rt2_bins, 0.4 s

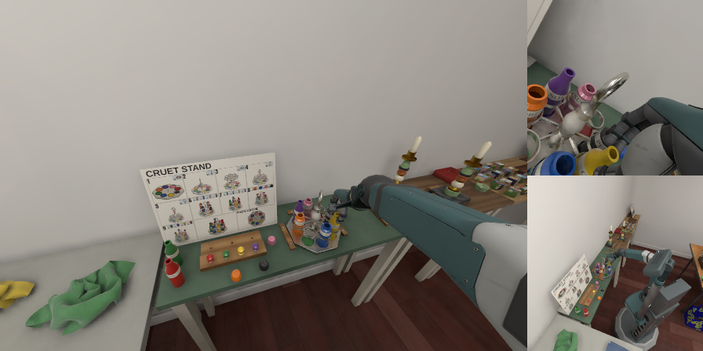R 513 187 124, 5 -1 -100, 92 39 4, 27, tips 16 26 124, 24 68 125, 7 68 125. Base. Camera 19 214 570, 74 38 -55, 46 -89 0

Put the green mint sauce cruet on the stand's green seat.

0 128 128 135 128 128 128 182 127 128 128 128 127 128 128 127 128 128 128 128
